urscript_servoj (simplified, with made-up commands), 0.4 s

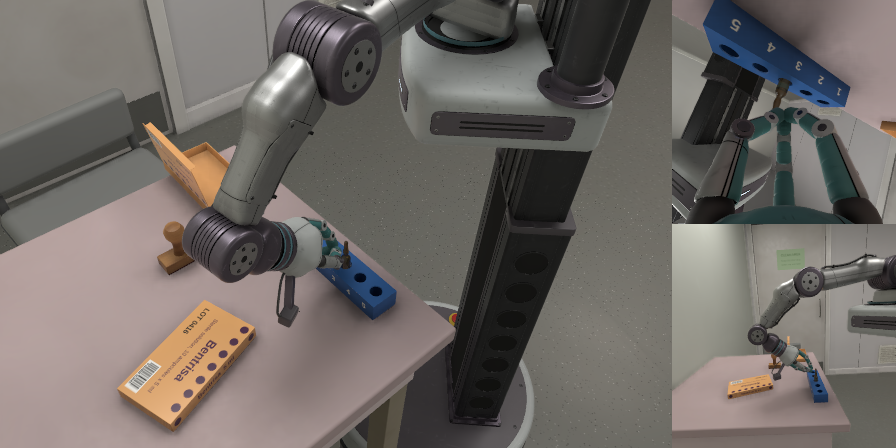R joints -54 88 52 89 94, 233 239 962, -45 -61 -65, 78 -63 6, 0, tips 0 -6 123, 5 3 123, -4 2 124. Torso joints 831. Camera 184 796 1563, 5 -71 -70, -100 -8 0
servoj([-0.9377, 1.5303, 0.9119, 1.5595, 1.6433])
rq_move(255)
set_thumb([0.000, -0.006, 0.123])
set_index([0.005, 0.003, 0.123])
set_middle([-0.004, 0.002, 0.124])
set_torso([0.831])

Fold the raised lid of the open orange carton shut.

servoj([-0.7338, 1.2258, 1.2880, 1.2810, 1.6134])
rq_move(216)
set_thumb([0.000, -0.016, 0.123])
set_index([0.014, 0.007, 0.123])
set_middle([-0.014, 0.008, 0.123])
